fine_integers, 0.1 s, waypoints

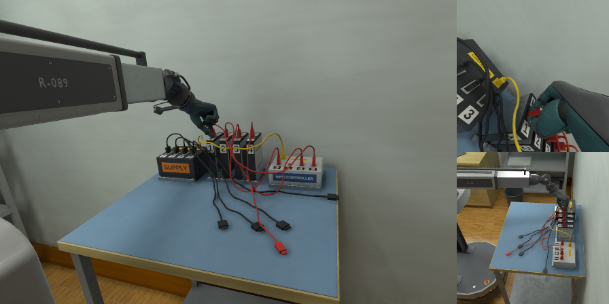R 818 49 160, 8 -35 -93, 99 -6 10, 0, tips 11 44 120, 15 67 123, 7 33 70, -8 29 64, -17 30 57. Base. Camera 3 -329 386, 88 35 -31, 34 -94 -9
81844,4910,15988,20628,19140,-2673,0,1061,4352,12039,1538,6670,12281,679,3300,7040,-763,2875,6384,-1709,3046,5689,0,0,0

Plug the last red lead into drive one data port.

81999,4585,15409,20380,19682,-2925,55,2050,7453,9988,2260,2683,10579,682,3290,7169,-831,2884,6494,-1600,3102,5728,99,-4,0
